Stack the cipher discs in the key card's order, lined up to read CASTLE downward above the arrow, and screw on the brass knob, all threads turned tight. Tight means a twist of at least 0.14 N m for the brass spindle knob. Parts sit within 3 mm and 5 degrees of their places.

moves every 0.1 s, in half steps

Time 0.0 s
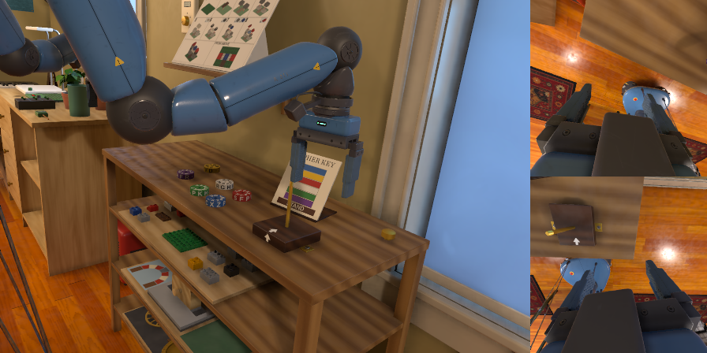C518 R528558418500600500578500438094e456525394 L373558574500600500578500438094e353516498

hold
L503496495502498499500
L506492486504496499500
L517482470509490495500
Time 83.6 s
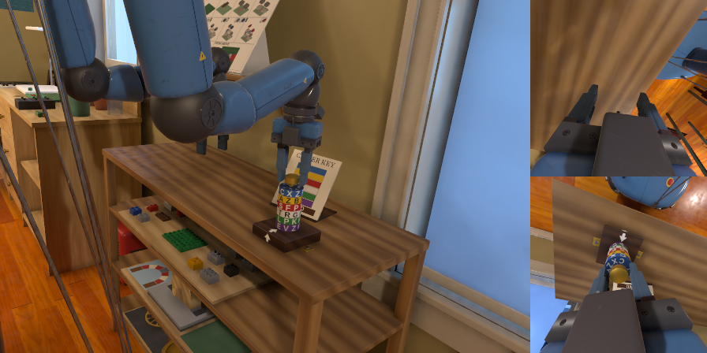C518 R519568453500600500408500539041e473522388 L469570514500600500440500420072e407523465

hold
hold
hold
hold
R500500500500454500500
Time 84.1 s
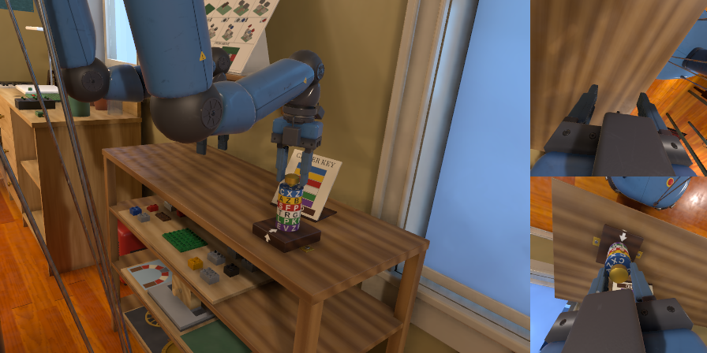C518 R519568453500600500406500534041e473522388 L469570514500600500440500420072e407523465

R500500500500408500500
R500500500500392500500
R500500500500390500500
R498500501500390500500
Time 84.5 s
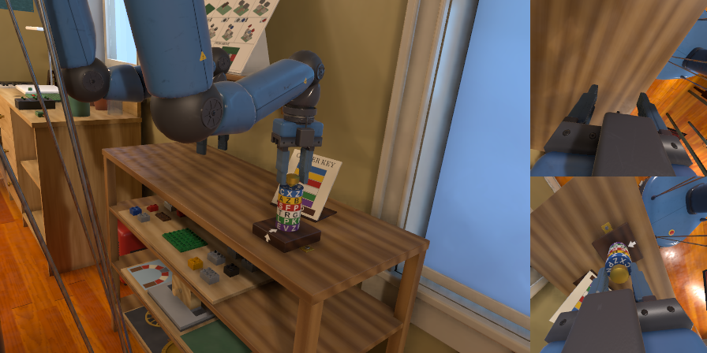C518 R519568453500600500411500455041e473522388 L469570514500600500440500420072e407523465

R498500501500390500500
R500500500500390500500
R500500500500390500500
R500498500500390500500
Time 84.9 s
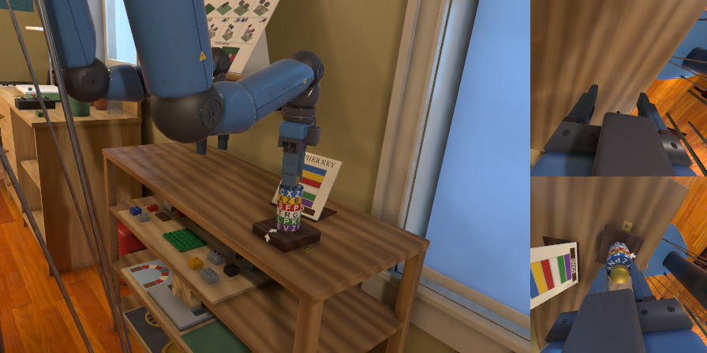C518 R519568453500600500473500404041e473522388 L469570514500600500440500420072e407523465

R499498498500390500500
R499500498500390500500
R500500500500390500500
R500500500500390500500
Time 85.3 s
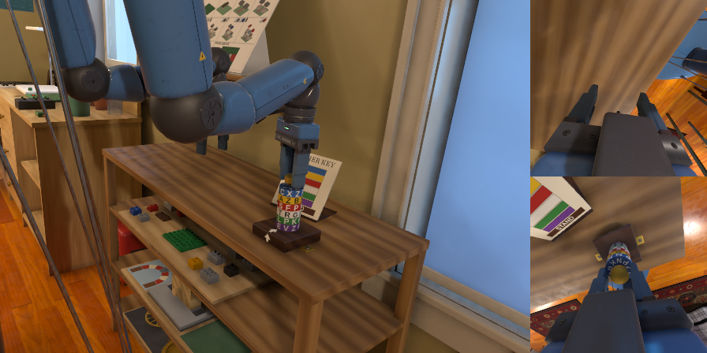C518 R519568453500600500554500416041e473522388 L469570514500600500440500420072e407523465

R500498500500390500500
R500500500500390500500
R500500500500390500500
R500500500500390500500
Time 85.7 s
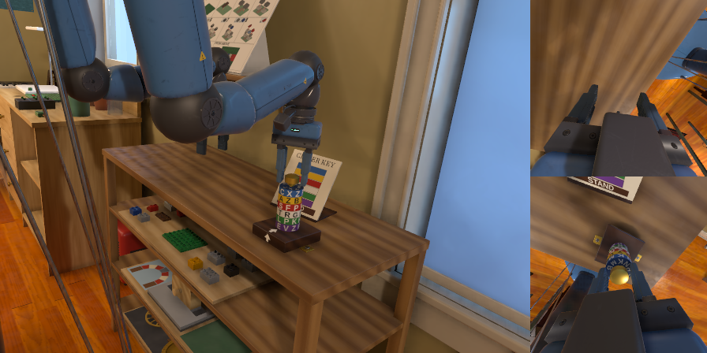C518 R519568453500600500599500483041e473522388 L469570514500600500440500420072e407523465

R500498500499390498500
R500498500499390498500
R499500498500390500500
R499500498500390500500
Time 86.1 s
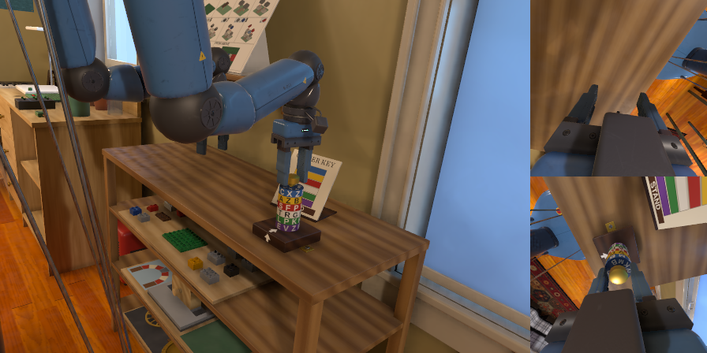C518 R519568453500600500579500562041e473522388 L469570514500600500440500420072e407523465

R500500500500390500500
R500500500500390500500
R500498500500390500500
R500498500500390500500
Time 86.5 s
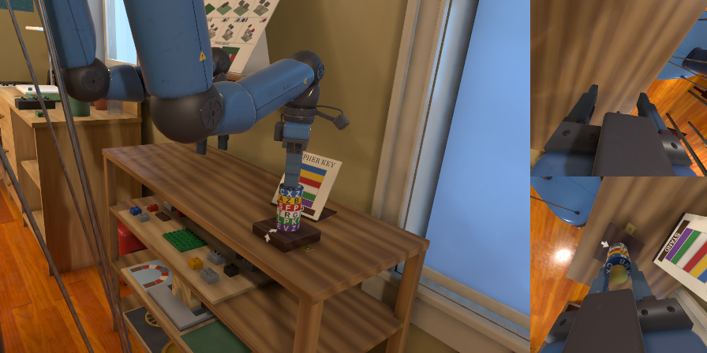C518 R519568453500600500507500600041e473522388 L469570514500600500440500420072e407523465

R500500500499390498500
R498500501499394498500
R498500501500402500460
R500500500500436500500
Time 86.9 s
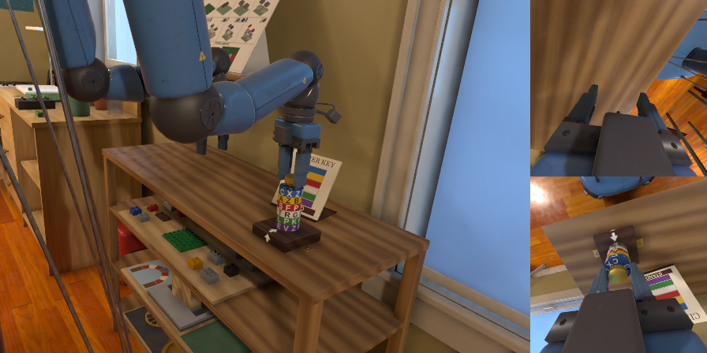C518 R519568453500600500437500578041e473522388 L469570514500600500440500420072e407523465

R502500499500474500500
hold
R498498501
hold
hold
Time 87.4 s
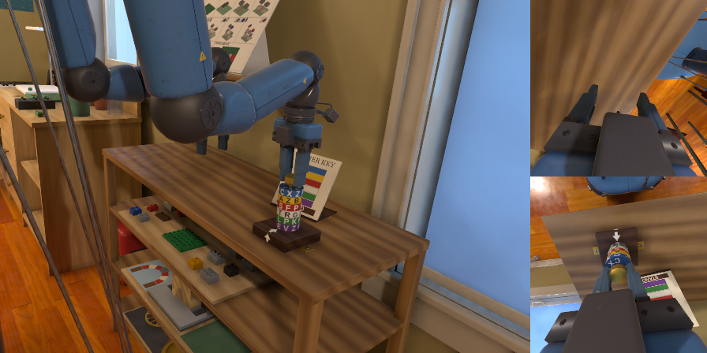C518 R519568453500600500433500574031e473522388 L469570514500600500439500420072e407523465

R498498501500546500500
R498500501500594500500
R498500501500610500500
R498500501502610499500
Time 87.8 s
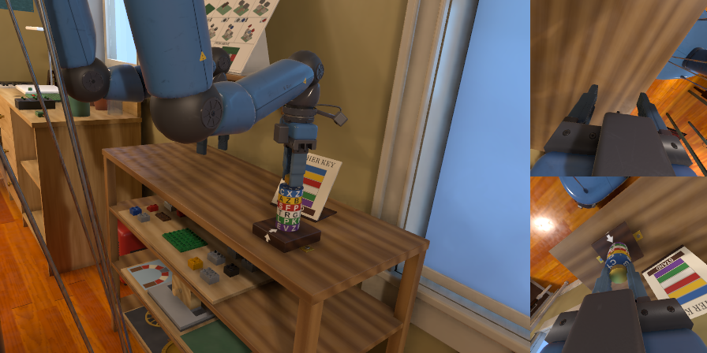C518 R519568452501600500482500598031e473522388 L469570514500600500439500420072e407523465

R498498501502610499500
R499498502501612502500
R499498502502612501500
R499498502502610499500
